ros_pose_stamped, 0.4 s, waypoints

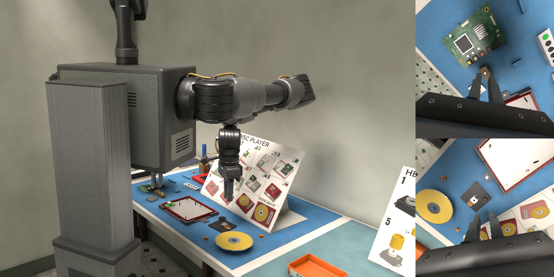R 320 -203 101, 0 0 -100, 76 65 0, 20. L 413 159 50, 0 0 -100, 34 -94 0, 15. Base. Camera -797 -669 622, 87 43 -25, 44 -90 1
right_pose: {position: {x: 0.3196, y: -0.2031, z: 0.1013}, orientation: {x: -0.421, y: -0.907, z: 0.001, w: 0.002}}
right_gripper: {position: 0.0197}
left_pose: {position: {x: 0.4132, y: 0.1591, z: 0.0500}, orientation: {x: -0.985, y: -0.170, z: -0.002, w: 0.001}}
left_gripper: {position: 0.0155}
base: {forward: 0.0000, left: 0.0000, turn_left: 0.000}

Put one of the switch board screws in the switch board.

right_pose: {position: {x: 0.3200, y: -0.2023, z: 0.1014}, orientation: {x: -0.420, y: -0.907, z: 0.001, w: 0.001}}
left_pose: {position: {x: 0.4119, y: 0.1588, z: 0.0291}, orientation: {x: -0.985, y: -0.170, z: -0.002, w: 0.000}}
